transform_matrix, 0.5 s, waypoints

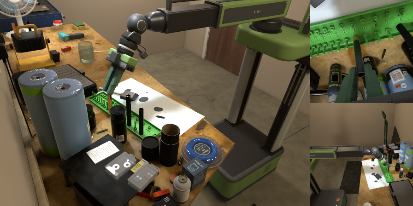R 930 12 109, 55 13 -82, -23 97 0, 15. Camera 1192 719 572, -45 -68 -57, -85 53 3
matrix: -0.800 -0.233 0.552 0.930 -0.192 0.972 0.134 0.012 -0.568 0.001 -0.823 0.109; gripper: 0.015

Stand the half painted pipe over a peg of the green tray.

matrix: -0.804 -0.233 0.548 0.930 -0.191 0.973 0.133 0.012 -0.564 0.002 -0.826 0.107; gripper: 0.032
